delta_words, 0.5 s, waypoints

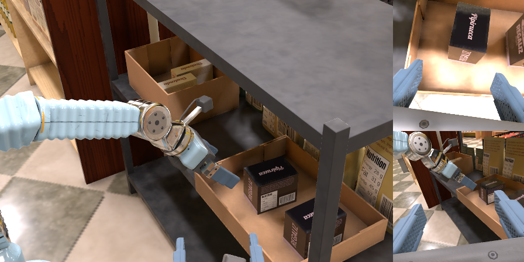R -2 573 495, -2 15 99, 100 -1 2, 94. L 12 697 822, 60 75 27, 40 0 -92, 94. Camera 832, -3 59 81, 100 5 0

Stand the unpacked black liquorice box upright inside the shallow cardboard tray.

done
